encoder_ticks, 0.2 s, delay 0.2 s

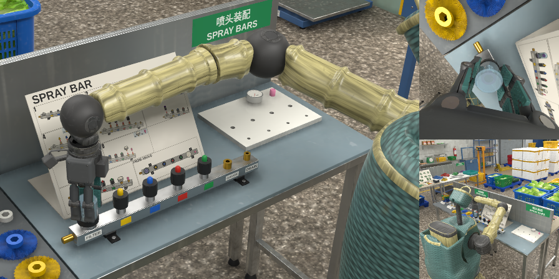R joints 103 -9 85 76 -76 -86 48, 655 371 95, 1 0 -100, 58 -81 0, 43. Torso joints 506. Base. Camera -344 1092 1050, 56 -63 -54, -72 -69 4
3221,1945,3015,2910,1180,1068,2596,43,506,0,0,2048

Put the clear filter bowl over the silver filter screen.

3249,1943,2982,2914,1219,1093,3138,37,505,0,0,2048
